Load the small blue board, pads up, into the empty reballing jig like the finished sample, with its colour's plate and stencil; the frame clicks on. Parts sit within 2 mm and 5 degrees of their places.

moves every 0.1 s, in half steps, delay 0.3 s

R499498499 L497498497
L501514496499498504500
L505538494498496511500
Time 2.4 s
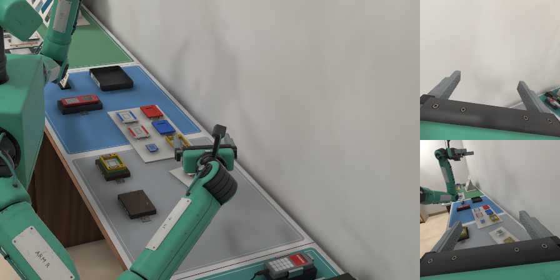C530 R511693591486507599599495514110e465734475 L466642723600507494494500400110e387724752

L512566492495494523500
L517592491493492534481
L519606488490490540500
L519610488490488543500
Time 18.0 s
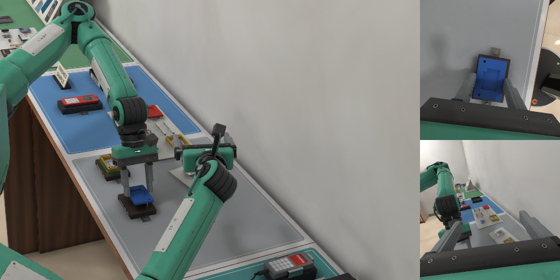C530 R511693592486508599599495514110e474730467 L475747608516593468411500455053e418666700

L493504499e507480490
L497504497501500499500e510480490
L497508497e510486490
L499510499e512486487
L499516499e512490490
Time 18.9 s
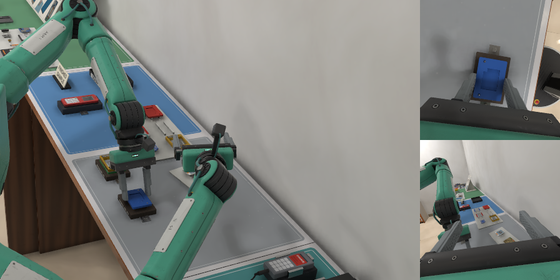C530 R511693592486508599599495514110e474730467 L473751608517594469410502456053e420661697

L499498499500500500510
L499498499500500500508
hold
hold
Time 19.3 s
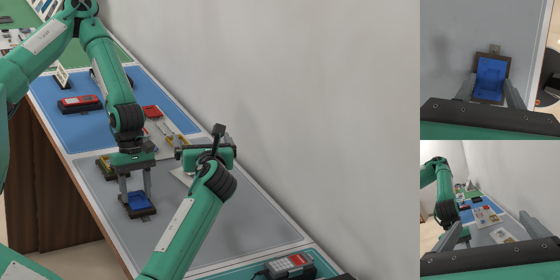C530 R511693592486508599599495514110e474730467 L473752608517594469410502456053e420660697

hold
L499490499
L499478501e495478493
L499458510501494501500e483462492
L501446523503482503500
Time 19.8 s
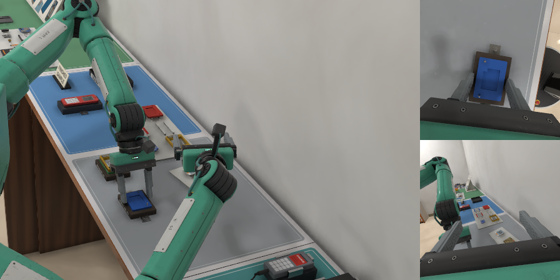C530 R511693592486508599599495514110e474730467 L474752608517594469410502456061e420660697

L502452557506460503500
L503464588507440504492
L504482605507428504500
L505492609507424501500e436522531
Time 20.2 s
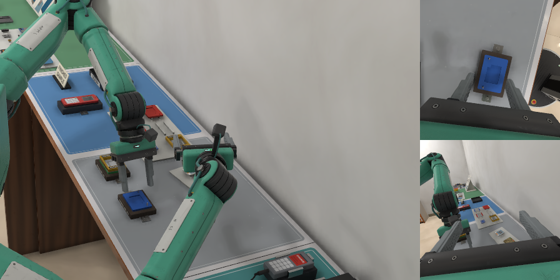C530 R511693591486507599599495514110e474730467 L474743612519594472415501448061e416654697

L507498610507424498500e438536532
L507498610504424496500
L506498612503424491500
L506498612502424489500
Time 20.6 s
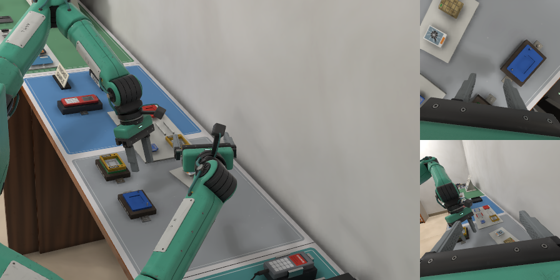C530 R511693592486508599599495514110e474730467 L475740634528595488452503413053e400656703

L506500612499424486500
L507504610499426483500
L505516606499440483500
L505526597499454486500
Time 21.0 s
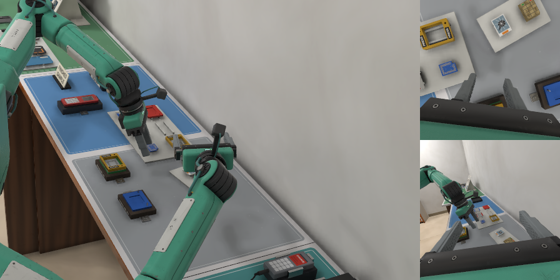C530 R511693592486508599599495514110e474730467 L477740658536593506505504400053e386667710

L503536568500474492500
L501538534
L498526511
hold
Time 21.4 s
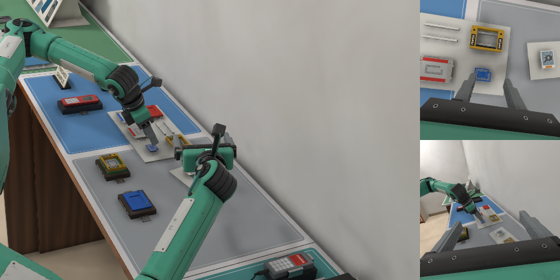C530 R511693592486508599599495514110e474730467 L478744679541589518543499410053e375686713

hold
hold
hold
hold
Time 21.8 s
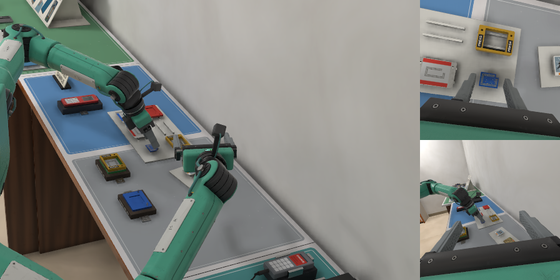C530 R511693592486508599599495514110e474730467 L478748681541589520544500410053e373690713

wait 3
L497506497
L496516496501498501500
L496518496
L497512497500500500500
hold
L497500500
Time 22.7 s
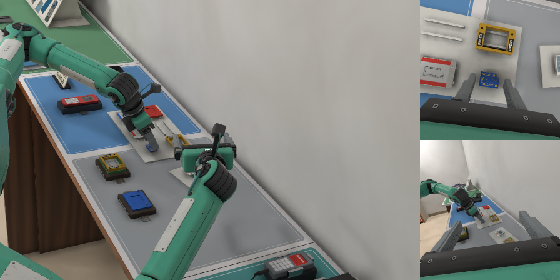C530 R511693592486508599599495514110e474730467 L478750681540589520545500411053e374689713

hold
L499498499500500500483
L499496499
hold
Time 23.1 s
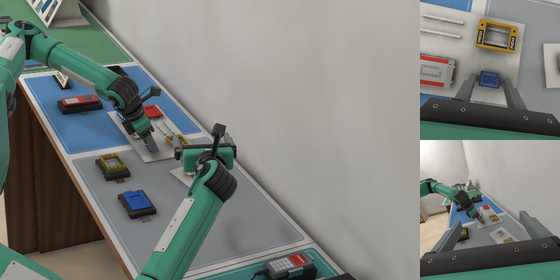C530 R511693592486508599599495514110e474730467 L478752681540589520545500411053e375688713

hold
L497492497
L497486497
L497476497
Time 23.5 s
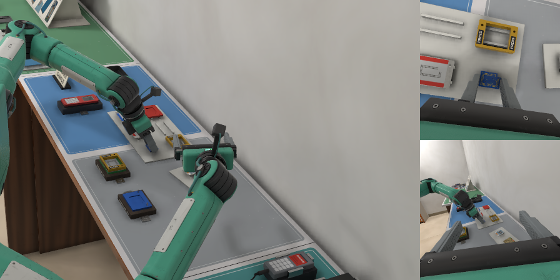C530 R511693592486508599599495514110e474730467 L478752681540589520545500411039e375687713

L497466500
L497468500
L497482500
hold
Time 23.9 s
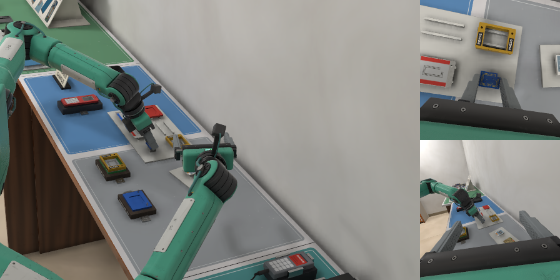C530 R511693592486508599599495514110e474730467 L478749681540589520545500411039e374688713

hold
hold
L496476480
L494460456499500501500e523448499
L492462427497500503500
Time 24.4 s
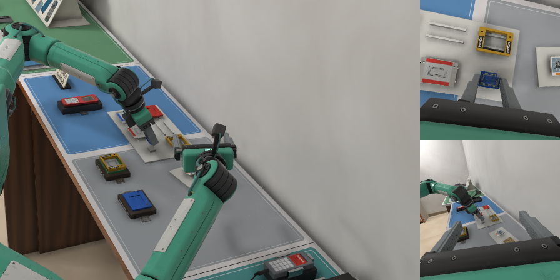C530 R511693592486508599599495514110e474730467 L478746681540589520545500411039e374689713

L489478403495500506500
L490490393495500506500
L490496390493500507500
L490498390492500506500
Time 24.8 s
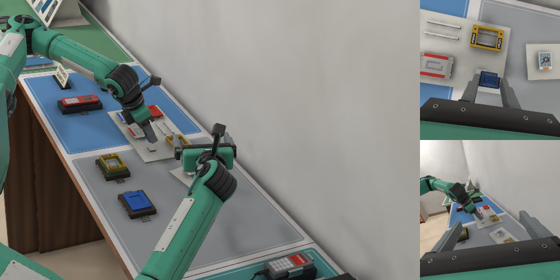C530 R511693592486508599599495514110e474730467 L478741673540590519545499411039e378680713

L490496390492500506500
L492498389492500506500
L492498389492502506500e594450443
L492498389492502506500e593458439
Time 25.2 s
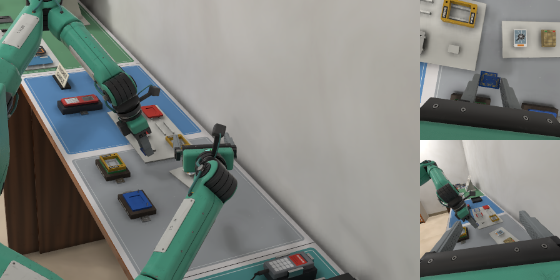C530 R511694592486508599599495514110e474730467 L476740651536592516545498411039e396658705

L492500391492500506500e591464432
L493512396495500506500e595474427
L492524403496500504500
L496536434
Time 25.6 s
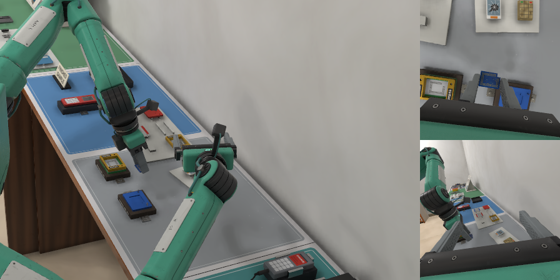C530 R511693592486508599599495514110e474730467 L474740627531594510544495411039e415646693

L497538468
L497526492
hold
hold
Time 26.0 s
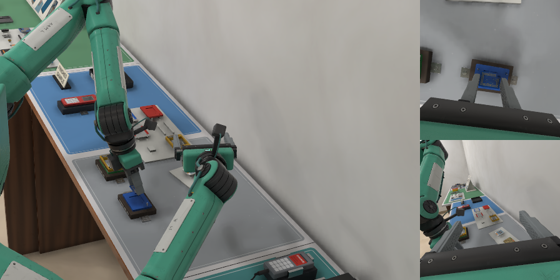C530 R511693591486507599599495514110e474730467 L473745608528596508545494411039e433642678

L499498499
hold
L500502497499500501500
L500504497497500503500
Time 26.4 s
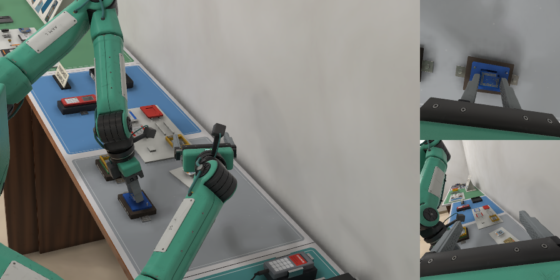C530 R511693592486508599599495514110e474730467 L473748607528596507545493411039e436644677

L500506497497500503500
L499504499
L497502503
hold
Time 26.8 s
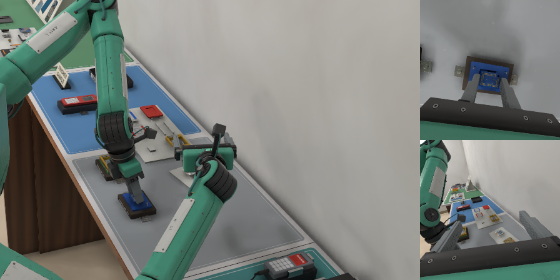C530 R511693592486508599599495514110e474730467 L473749607527596506545493411039e436644677

L500500503504500501500
L504500501507500504500
L504500498507500504500
hold
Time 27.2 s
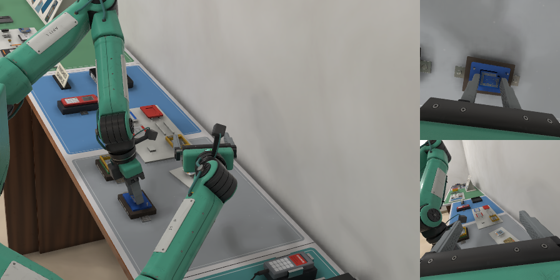C530 R511693592486508599599495514110e474730467 L473750607527596506545493411039e436645678

hold
hold
L500498500499500499510
L500498500499500499504
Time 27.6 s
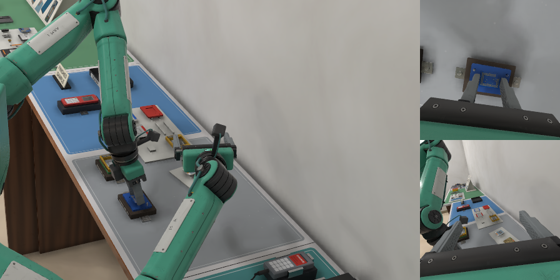C530 R511693592486508599599495514110e474730467 L474750608524597510545498411039e438644675

hold
L499498499501500499500
L497492497
L497484497
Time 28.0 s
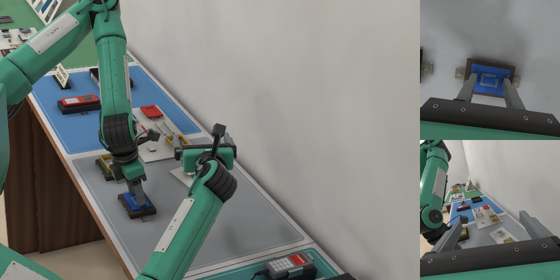C530 R511693592486508599599495514110e474730467 L474750608525597509545497411044e438644676

L499482499
hold
hold
L499498499
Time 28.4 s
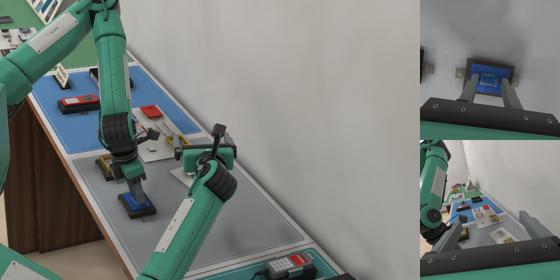C530 R511693592486508599599495514110e474730467 L474749607525596510545497411043e438643675

hold
L496486507
L495464520
L490454548
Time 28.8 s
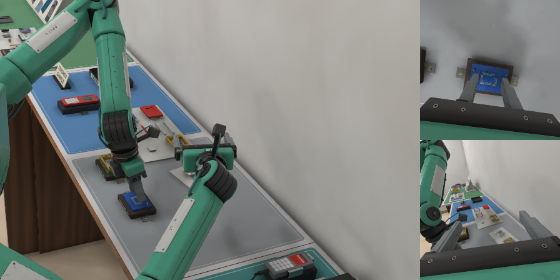C530 R511693592486508599599495514110e474730467 L474748608525596509545497411043e437643676

L486464585503500497500
L480480613504500496540e390538595
L479492622503500494540
L481498624503500494540
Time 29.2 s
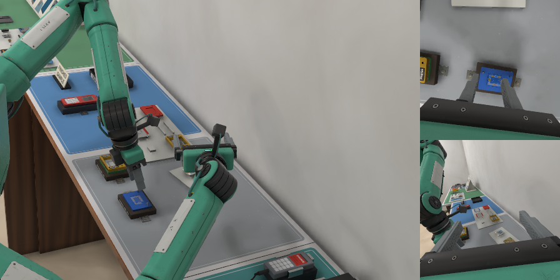C530 R511693591486507599599495514110e474730467 L473741615525596510545497411043e429641681

L481498624505500494520
L480498618505500494500
L481498608505500494500
L485498601505500494500
